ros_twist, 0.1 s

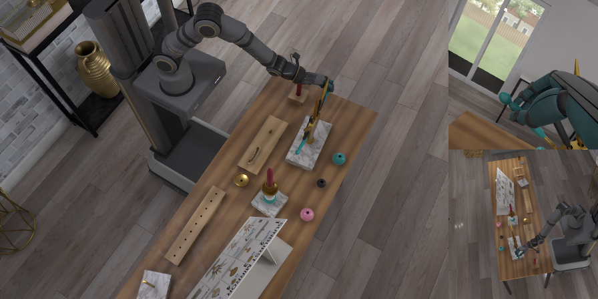R 604 242 932, 50 33 -80, 86 -6 51, 9, tips 12 30 105, 18 52 106, 3 51 105. Base. Camera 851 -629 2103, -33 34 -88, 83 55 -10

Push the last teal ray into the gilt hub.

twist: {linear: {x: 0.001, y: -0.019, z: -0.005}, angular: {x: -0.02, y: 0.02, z: 0.00}}
gripper: {position: 0.000}
thumb: {thumb_x: 0.000, thumb_y: 0.000, thumb_z: 0.000}
index: {index_x: 0.000, index_y: 0.000, index_z: 0.000}
middle: {middle_x: 0.000, middle_y: 0.000, middle_z: 0.000}
cmd_vel: {linear: {x: 0.000, y: 0.000}, angular: {z: 0.00}}
